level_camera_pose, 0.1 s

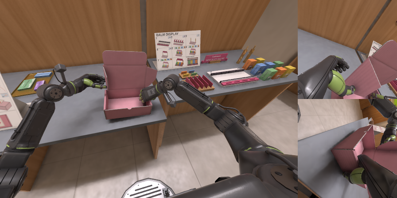R -7 484 471, -9 84 54, -95 9 -31, 3, tips 20 48 123, 20 67 124, 4 65 124, -13 63 120, -28 67 109. L -244 346 467, 83 45 34, 38 -1 -92, 54, tips 14 -10 125, 21 -80 125, 4 -79 125, -13 -80 122, -27 -82 109. Base. Camera 1356, 0 71 70, 100 0 0
R498621368491584554405509469003t500500500i500500500m500500500r500500500l500500500 L439587367583545534538499408054t500500500i500500500m500500500r500500500l500500500 B500500500

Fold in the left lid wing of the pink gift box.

R498625368493585553405512470000t500529483i501488497m501495498r500499500 L439587367583544534538498408052t503497500r500499500
